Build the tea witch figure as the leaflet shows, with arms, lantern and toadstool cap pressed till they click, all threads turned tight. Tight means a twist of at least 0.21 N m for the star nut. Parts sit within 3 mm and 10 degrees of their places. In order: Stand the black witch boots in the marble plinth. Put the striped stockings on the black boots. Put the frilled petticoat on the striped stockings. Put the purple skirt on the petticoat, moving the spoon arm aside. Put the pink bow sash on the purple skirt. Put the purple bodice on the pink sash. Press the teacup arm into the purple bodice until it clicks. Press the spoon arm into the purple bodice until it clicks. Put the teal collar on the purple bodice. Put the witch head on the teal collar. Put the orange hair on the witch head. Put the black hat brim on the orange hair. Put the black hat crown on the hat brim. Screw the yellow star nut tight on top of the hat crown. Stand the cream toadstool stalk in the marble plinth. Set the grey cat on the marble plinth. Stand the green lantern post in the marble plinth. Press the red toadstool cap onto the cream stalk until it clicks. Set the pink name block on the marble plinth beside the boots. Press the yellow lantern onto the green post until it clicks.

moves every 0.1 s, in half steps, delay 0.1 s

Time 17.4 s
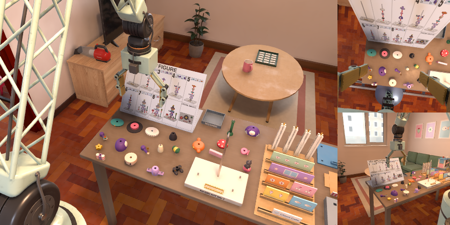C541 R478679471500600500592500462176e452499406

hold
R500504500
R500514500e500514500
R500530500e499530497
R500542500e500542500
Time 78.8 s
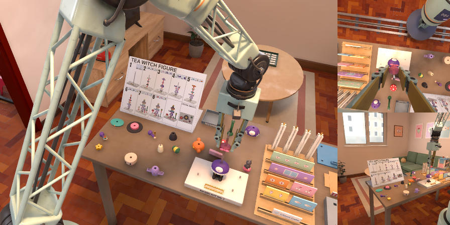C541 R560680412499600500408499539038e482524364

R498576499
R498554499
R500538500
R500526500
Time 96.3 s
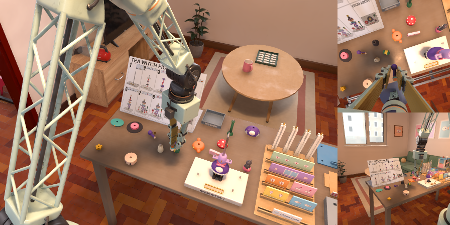C541 R515700431498600501566502425022e467522376

R599474455496538495500
R599474455496538495500
R597474456496538495500
R584478463498534496500
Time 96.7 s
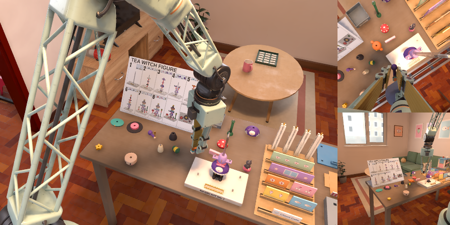C541 R539693420498600501538501407022e475523370

R562486473498524496500
R538492482496514495500
R516498493498506496500
hold
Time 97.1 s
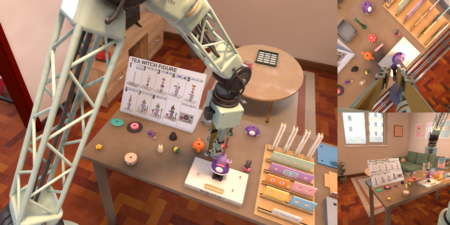C541 R550690414499600500522501403022e480524366

hold
R499500502498500499500
hold
hold
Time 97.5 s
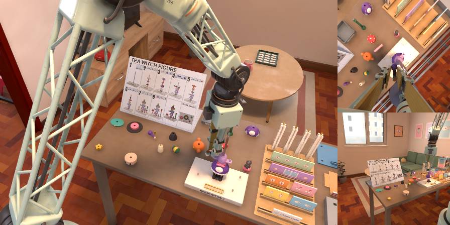C541 R550690414500600500522500402022e480524366

R500512500
R501520503
R501520503
R500512500
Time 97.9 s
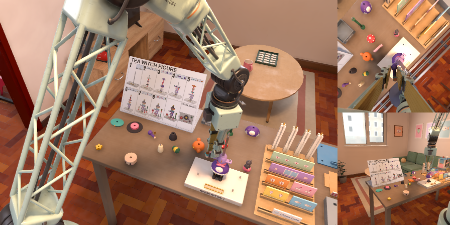C541 R550693415500600499522499402022e481524367

R500510500
R500512500
R498512499
R500510500
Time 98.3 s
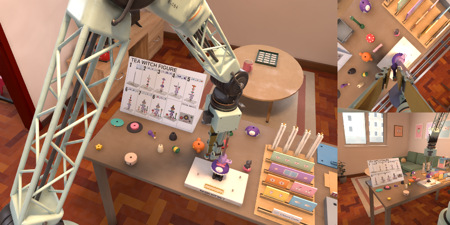C541 R550695415500600500522499402022e483525369

R500506500
hold
hold
R500506500500498500490
R500508500
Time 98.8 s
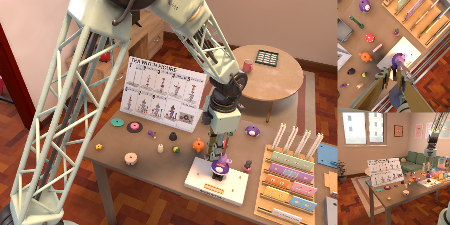C541 R550696415501600500522500402022e483526369

R500512500
R500516500
R500518500
R500520500
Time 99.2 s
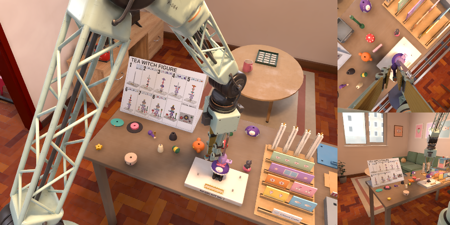C541 R550697415502600500523499403022e483526369

hold
hold
R500512500
R500504500
R500496500
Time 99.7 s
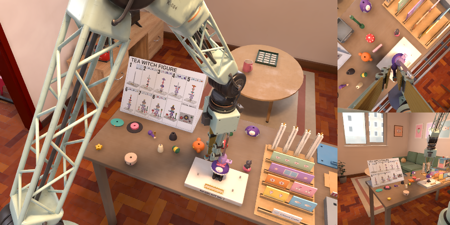C541 R550697415502600500523499403022e483526369

R500488500
hold
hold
R500500500
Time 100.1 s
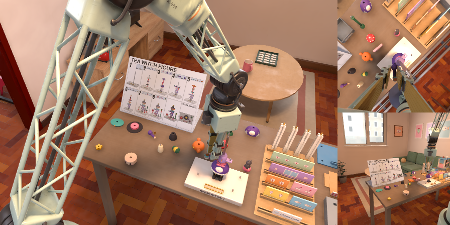C541 R550695415501600500523500403022e482525368

hold
hold
hold
R500506500
R500512500500500500517
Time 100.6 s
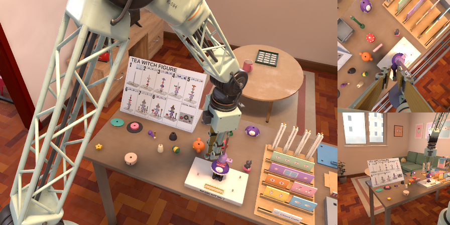C541 R550695415501600500523500403022e482525368

hold
R500502500
hold
R500496500
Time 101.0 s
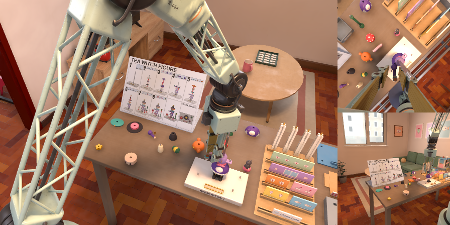C541 R550696415501600500523500403039e483526369

R499476502
R497456510500504500500
R480462535500514500500
R461486560499524502511
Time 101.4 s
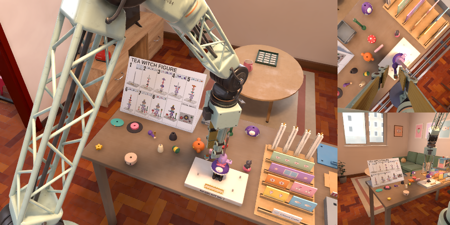C541 R550690416501600500520500402039e480524367

R444512574499530502500
R433526572502530501500
R428532569502528501500
R428534569502528501500
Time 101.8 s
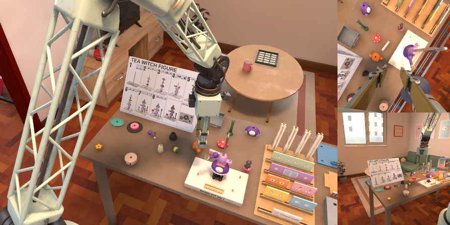C541 R537693431501600499499499400050e475524375

R426536568503528502500
R424534567503528502500
R426534568503528502500
R426534568503528502500
